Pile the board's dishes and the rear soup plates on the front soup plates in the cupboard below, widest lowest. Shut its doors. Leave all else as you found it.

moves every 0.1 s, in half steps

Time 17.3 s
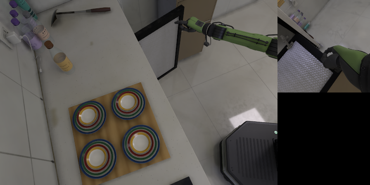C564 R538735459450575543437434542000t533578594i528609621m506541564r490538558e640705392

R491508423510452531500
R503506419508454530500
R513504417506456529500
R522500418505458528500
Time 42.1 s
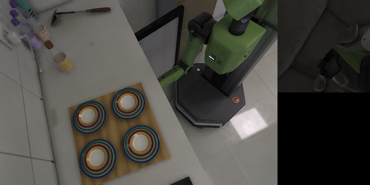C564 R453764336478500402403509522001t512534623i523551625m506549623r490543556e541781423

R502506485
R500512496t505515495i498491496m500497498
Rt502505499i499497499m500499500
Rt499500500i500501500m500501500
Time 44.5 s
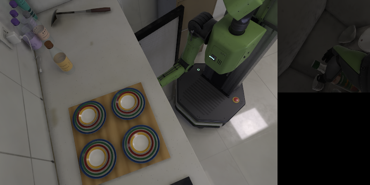C564 R454766340478500402403508522055t515512624i524582625m506582625r490541566e543782428

R510506552513498510500t500505500i500496500m500496500
R502514536526498522500t500513500i500488500m500488500
R495522513538498534500i500488500m500488500
R488526497544498539500t500507500i500492500m500492500
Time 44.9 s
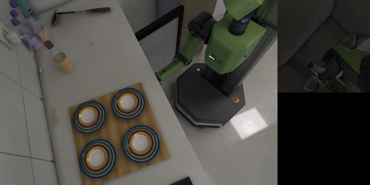C564 R455768348479512403402494521041t515519624i524575626m506575626r490541566e542781438

R485528494546498540500t501508498i500496499m500496498r500500499
R483528493547498539500t500501500i500497500m500497500r500499500
R483528493547498539500t500503499i500497499m500497499
R482528495547498539500t501514496i499491498m500492498r500500498
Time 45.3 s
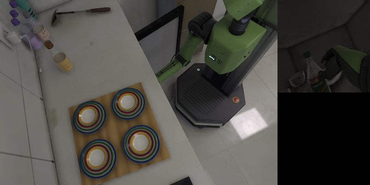C564 R451776346472540413411456509027t515526624i524568625m506568625r490540566e539781436

R481526496547498539500t500501500i500499500m500499500r500501500
R480526498547498539500t501510498i499495499m500496499r500501498
R478526499549498540500t499492503i501504502m500504502r500500502
R477524500549498540500
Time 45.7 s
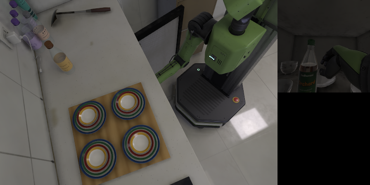C564 R446783346459558429427432487015t516534622i523564624m506564624r490541565e536781434

R478522501547498539500i501504501
R479520504545498538500i500501500
R480518502540498535500
R487512502525498521500
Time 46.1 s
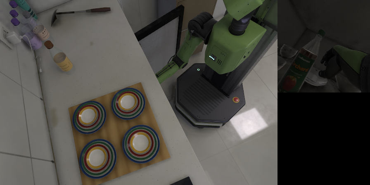C564 R441787348443564449448423462026t515526625i524567626m506568625r490540566e534780432

hold
hold
hold
R491520492499500502500t500501500i500499500m500499500
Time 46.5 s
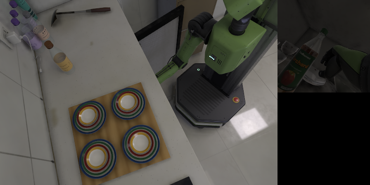C564 R440788348441564451451423459026t515526625i524567625m506568625r490540566e534780431

R478544485495500504500
R472564481494500506500
R470570480494500506500
R478562483495500504500
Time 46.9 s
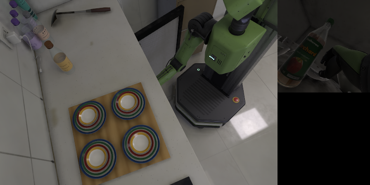C564 R435800344438560449454420462024t515527625i524566625m506567625r490540566e530779425

R486548488
R489532491
R487522490500500500500
R485512487
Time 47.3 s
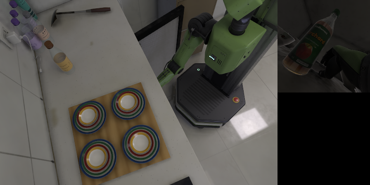C564 R432808342437558449455419463024t515527625i524566625m506567625r490540566e526777420

R484504484500500500500
R483500486
R483500486
R481500485501500498500
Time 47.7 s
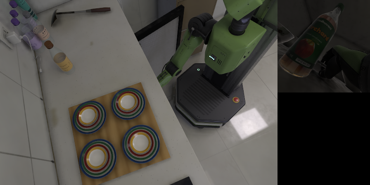C564 R428808338437558449454419464024t515527625i524566625m506567625r490540566e522775415

R483500486t500505500i500495500m500496500
R491498492500500500500t500502500m500495500
R497500498i500494500m500495500
R500500500i500494500m500495500
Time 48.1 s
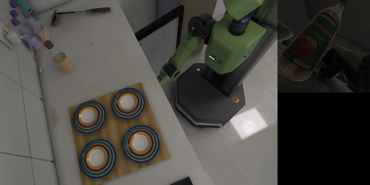C564 R426809337437559449454419464020t515527625i524561626m506562625r490540566e519773412

Ri500494500m500495500
R502502501i500494500m500495500
Ri500494500m500495500
R501504503i500494500m500495500
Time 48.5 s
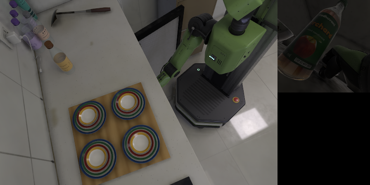C564 R426809337437559449454419464013t515527625i524555626m506556626r490540566e519773412

Rm500495500
R502502501t501505499i499498499m500499499
Rt501511498i498496498m500498498r500500498
Rt501517495i498493496m500496496r500500497
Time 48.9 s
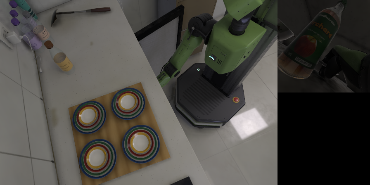C564 R426809337437559449454419464008t515529625i523551626m506553625r490540566e519773413

Rt502521493i498492496m500494496r500500497
R500500500i498492496r500500497
R500496500t502522493i498490496m499494498r500500497
R502492501i498490496r500500497
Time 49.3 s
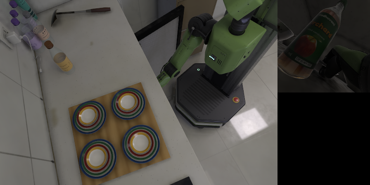C564 R426809337437559449454419464005t515530625i523550626m506551623r490540562e519773413

R502490501r500500497
R503488499r500501497
R503486499i497492497r500501497
R503480499t502523493
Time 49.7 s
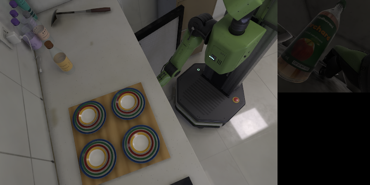C564 R426808337437559449454419463005t515530625i524549625m506550624r490541559e520774414

R500470500503500499500r500501498
R498462496504500498500m500495498
R498456496502500497500i498491496r500501499
R496454495502500497500r500501499
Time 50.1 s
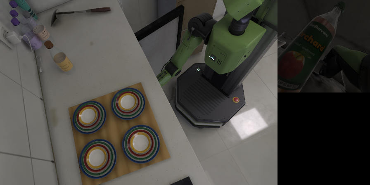C564 R426801337438562451452421462006t513530625i523550626m506551625r490542556e522775416

R496450495m500494496
R494446494500500500500i498492497m499492496
R494444494500500500500t505522493m499491495
R494442494500500500500t508522493i498493497m499489494
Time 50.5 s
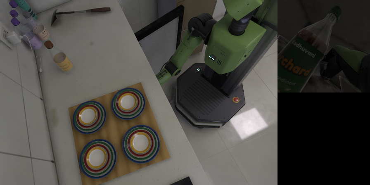C564 R425791336440564453450423460007t509530624i524550625m506554627r490543556e521775416

R493444496t511523493i498493497m499488493
R493444496500500500500t512523493
R496446500500502500500i498495498m498488493
R497446505t511523493
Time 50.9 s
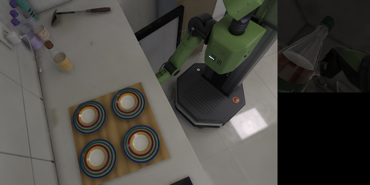C564 R423780335440566454448425459006t510530625i523549625m507554626r490543556e519774415

R501448514497502501500t511523493m498488493
R508452526498502499500i499493497
R514462536
R517470542499502502500
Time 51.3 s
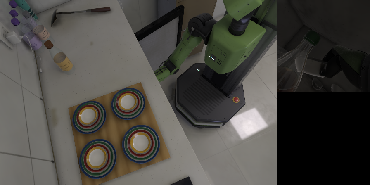C564 R425772339440566455447425460007t512529625i524550625m505552625r490543556e519774419

R520474546m500491494
R521476547i497492497m501493495
R520476549
R519476548
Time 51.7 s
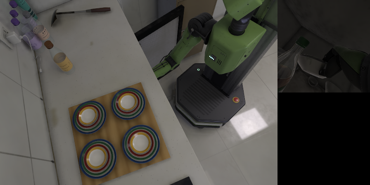C564 R429767348440567456447425460007t515529625i525551625m506551624r490543556e521776430

R519476548m498491495
R519476548m498491495
R517476547
R514478540
